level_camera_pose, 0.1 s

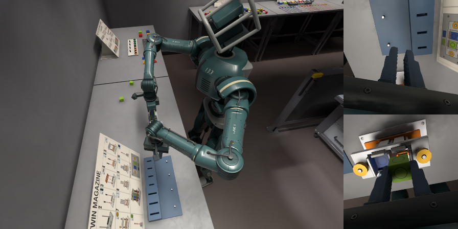R -124 726 667, 0 100 0, -18 0 98, 29. L -76 747 403, 0 100 -2, -99 1 16, 12. Base. Camera 919, -1 74 67, 100 1 0
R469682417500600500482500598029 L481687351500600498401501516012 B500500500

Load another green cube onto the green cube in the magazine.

R469683417499600500482499598023
